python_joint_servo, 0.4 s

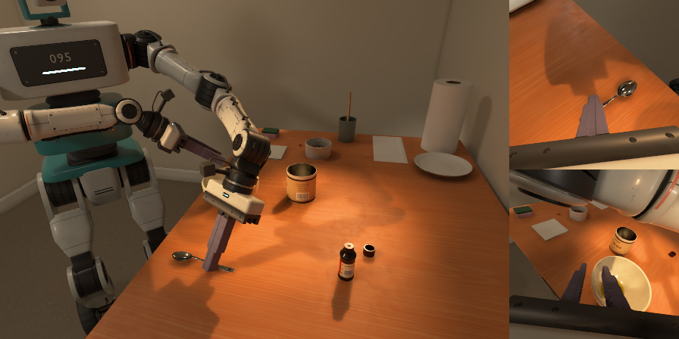R joints 77 -5 -94 87 -122 36 19, 392 306 118, 15 77 -62, 99 -14 7, 33. L joints 70 21 -66 36 96 -70 110, 662 164 20, 14 -51 -85, -96 -27 0, 0. Torso joints 301. Camera 1158 26 508, -78 40 -47, 48 88 -5
right.servo_j([1.338, -0.093, -1.649, 1.511, -2.123, 0.636, 0.325])
right.gripper.move(0.033)
left.servo_j([1.216, 0.375, -1.154, 0.625, 1.675, -1.229, 1.928])
left.gripper.move(0.000)
torso.move(0.301)

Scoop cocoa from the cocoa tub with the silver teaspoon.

left.servo_j([1.196, 0.479, -1.162, 0.765, 1.659, -1.313, 1.870])
